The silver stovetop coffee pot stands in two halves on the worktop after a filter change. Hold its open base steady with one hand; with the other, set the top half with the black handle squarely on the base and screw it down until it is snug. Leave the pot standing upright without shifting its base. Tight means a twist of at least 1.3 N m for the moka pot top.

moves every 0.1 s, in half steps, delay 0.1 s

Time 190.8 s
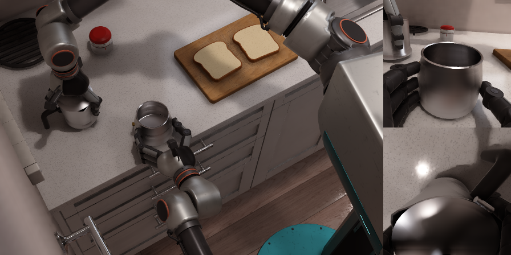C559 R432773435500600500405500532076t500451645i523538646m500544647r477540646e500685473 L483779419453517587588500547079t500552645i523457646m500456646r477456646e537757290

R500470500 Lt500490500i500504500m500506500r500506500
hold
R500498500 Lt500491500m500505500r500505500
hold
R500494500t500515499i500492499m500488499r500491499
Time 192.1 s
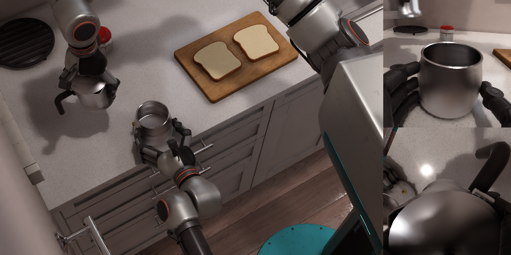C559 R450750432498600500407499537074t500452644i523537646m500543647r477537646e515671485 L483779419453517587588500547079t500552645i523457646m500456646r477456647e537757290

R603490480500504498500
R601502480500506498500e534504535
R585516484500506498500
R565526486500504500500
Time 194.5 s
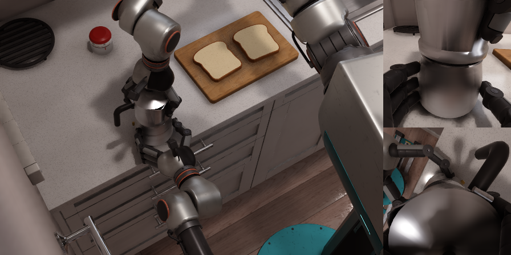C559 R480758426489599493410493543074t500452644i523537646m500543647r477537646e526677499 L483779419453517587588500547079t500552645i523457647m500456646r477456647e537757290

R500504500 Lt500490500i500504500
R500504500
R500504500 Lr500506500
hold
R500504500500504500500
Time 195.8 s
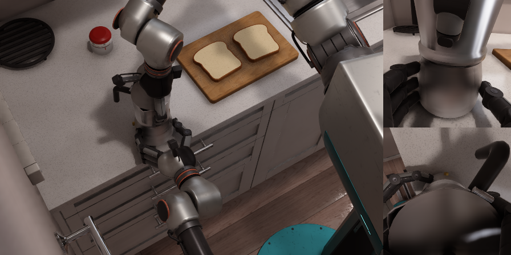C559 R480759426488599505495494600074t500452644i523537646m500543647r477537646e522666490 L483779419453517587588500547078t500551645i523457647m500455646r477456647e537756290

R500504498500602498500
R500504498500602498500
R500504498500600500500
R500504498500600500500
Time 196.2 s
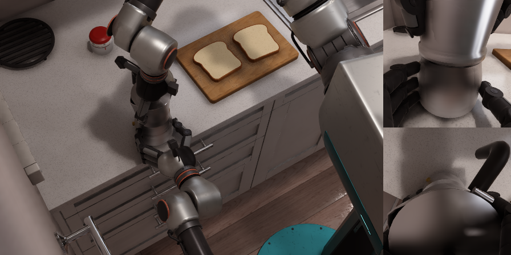C559 R481759426495599512565494575074t500452644i523537646m500543647r477537646e519660482 L483779419453517587588500547078t500552645i523457647m500455646r477456647e537756290

R500504498500602500500e488490475
R498504498500602500500
R498504498498602498500
R498504498498602500500e497496492
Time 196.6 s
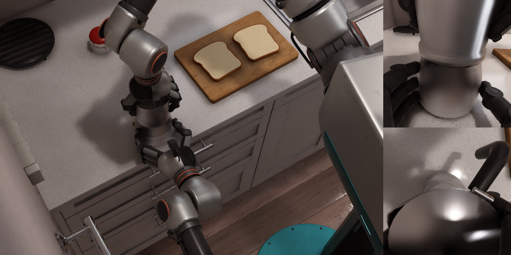C559 R481759426504599512598494518074t500452644i523537646m500543647r477537646e517657477 L483779419453517587588500547078t500551645i523457647m500455646r477456647e537756290

R498504500500600500500e497510506
R498504500500600500500
R498504500498602500500
R498504500498602500500e508494503
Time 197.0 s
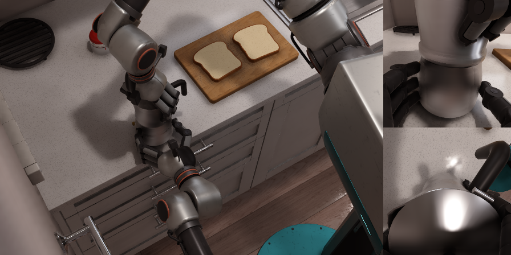C559 R480759425512599505578494438074t500452644i523537646m500543647r477537646e518657478 L483779419453517587588500547078t500551645i523457647m500456646r477456647e537756290

R498504500500600500500
R498504500500600500500
R498504500498602500500e514504519
R500504502498598500500
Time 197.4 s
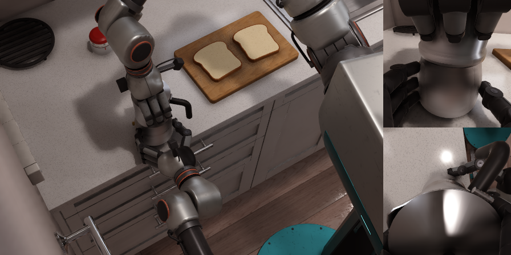C559 R480759425512599496513494401074t500452644i523537646m500543647r477537646e520656479 L483779419453517587588500547078t500551645i523457647m500455646r477456647e537756290

R500504502498580500500e515494509
R500504500500558500500
R500504500500532500500
hold
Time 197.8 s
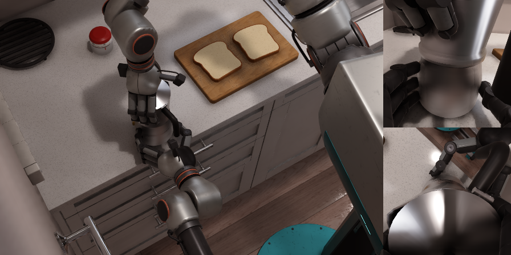C559 R480759425509599491469494405074t500452644i523537646m500543647r477537646e523654480 L483779419453517587588500547078t500551645i523457647m500456646r477456647e537756290

hold
R500502500t500525497i500487498m500484498r500488498
R500500500t500508500i500495500m500494500r500496500
R500498500t500499500i500501500m500501500r500501500
R500492500t500499500i500501500m500501500r500501500
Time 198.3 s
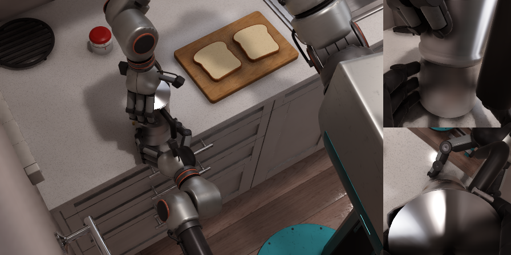C559 R480759425509599491469494405077t500450644i523538647m500544647r477538646e523654480 L483779419453517587588500547078t500551645i523457647m500456646r477456647e537756290

R502480500t500499500i500502500m500502500r500502500
R502464500t500499500i500502500m500502500r500502500 Lt500492501r500505500
R502448500t500496500i500507500m500505500r500507500
R502440500500498500500t500489500i500518499m500512499r500517499
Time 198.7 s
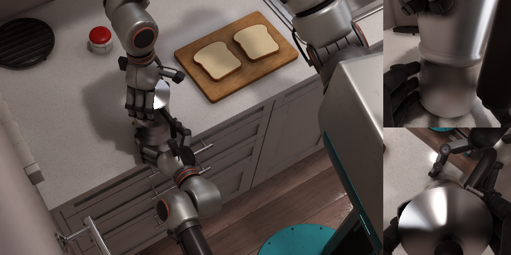C559 R480750425508599490469494405085t500446644i523543647m500548647r477544647e527651480 L483779419453517587588500547078t500552645i523457647m500456647r477456647e537757290

R500442500500486500500t500483500i500524499m500518499r500524499
R500452500500470500500t500481499i500519500m500515500e513498511 Lt500490500m500506500r500506500
R500470500502436502500t500491500i500509500m500508500r500509500e497512510 Li500505500
R498484500502406502500t500500501m500501500
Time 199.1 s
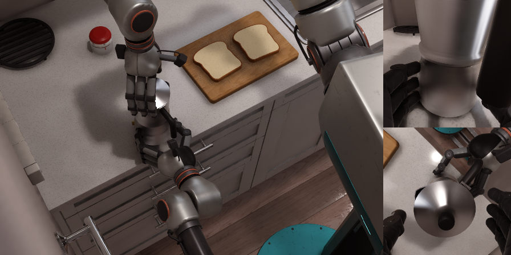C559 R480741426510599493495494400117t500430644i523564646m500564646r477565646e530650483 L483779419453517587588500547078t500551645i523457647m500456647r477456647e537757290

R498494500502394502500t500505501
R500498500502392502500r500499500
R500500498500392502500
R500500498500392502500
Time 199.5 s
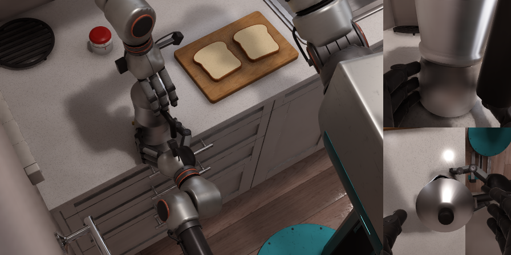C559 R480740426510600502570495429111t500435645i523564647m500563646r477564646e526654483 L483779419453517587588500547078t500551645i523458647m500456647r477456647e537757290

R502502500500392502500
R502502500498392502500e493524515
R500500500498390500500
R500500500498390500500
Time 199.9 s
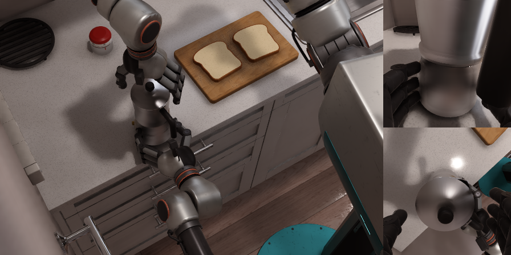C559 R480740426504600507600496504111t500435645i523564647m500563646r477564646e525659486 L483779419453517587588500547078t500551645i523458647m500456647r477456647e537757290

R502500500498392500500
R502500500498392500500e502528524
R500500500498392500500
R500500500498392500500
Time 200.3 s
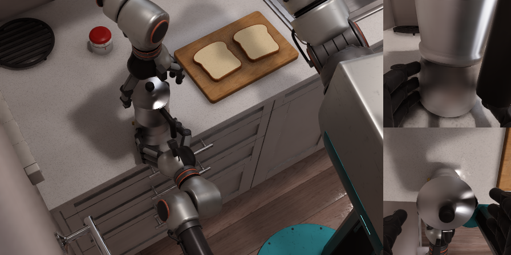C559 R480740426497600506555497583111t500435645i523564647m500563646r477564646e525664491 L483779419453517587588500547078t500551645i523458647m500456647r477456647e537757290

R500500500498392498500 Lt500492500i500504500m500505500
R500500502498392498500
R500500502498392498500e502532520
R500500500500392498500
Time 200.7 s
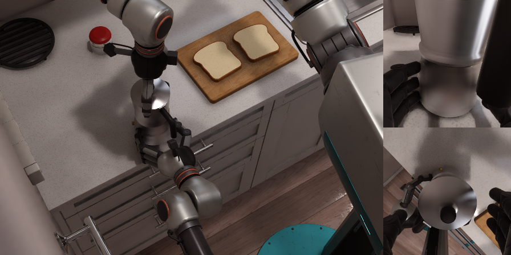C559 R480740426496600501476498597111t500435645i523564647m500563646r477564646e526670495 L483779419453517587588500547078t500552645i523458647m500456647r477456647e537757290

R500502500500392498500
R500500500500390498500
R500500500502390498500e495522507
R500502502502392498500
